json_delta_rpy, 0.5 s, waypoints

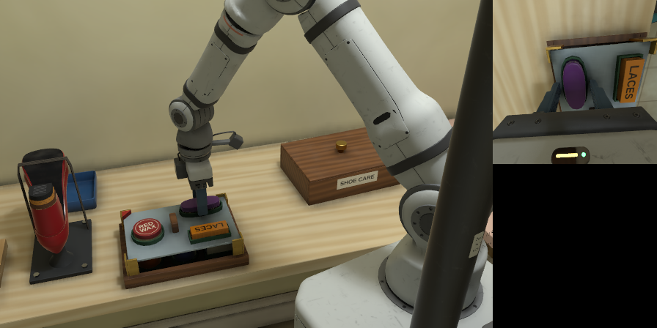R 512 225 83, 0 0 -100, -98 21 0, 50. Base. Camera -360 538 769, 75 -37 -54, -46 -89 -2

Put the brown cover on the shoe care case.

{"arm": {"position": {"x": 4.2, "y": -50.1, "z": 43.1}, "rotation": {"roll": -0.1, "pitch": 0.1, "yaw": 0.5}, "grip": 0.43}}
